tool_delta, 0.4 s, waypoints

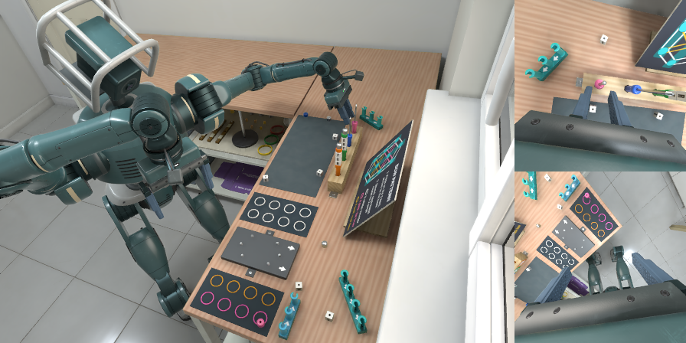R -225 538 503, 0 100 0, -81 0 -59, 110. L 217 768 1021, 36 91 -19, -47 0 -88, 30. Base. Camera 1638, -9 69 72, 99 13 0

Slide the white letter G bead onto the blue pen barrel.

R500500500 L464519469479500548500 B500500500
